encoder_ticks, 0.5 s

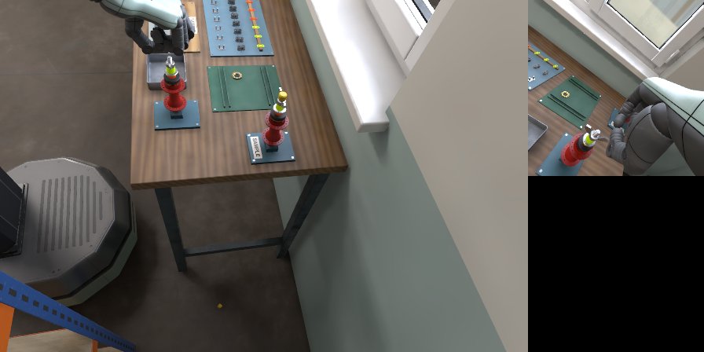R joints 19 -8 126 10 -76 -14, 509 -84 991, 10 -1 -99, 99 -6 10, 0, tips 22 46 128, 25 68 130, 8 52 84, -13 49 75. Torso joints 775. Base. Camera 499 -666 1467, 23 48 -85, 96 -24 13
2259,1954,3482,2166,1181,1894,0,22,46,128,25,68,130,8,52,84,-13,49,75,775,0,0,2048

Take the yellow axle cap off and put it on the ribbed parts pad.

2467,2064,3392,2294,1078,1710,15,22,33,128,23,81,130,8,52,90,-13,49,79,775,0,0,2048
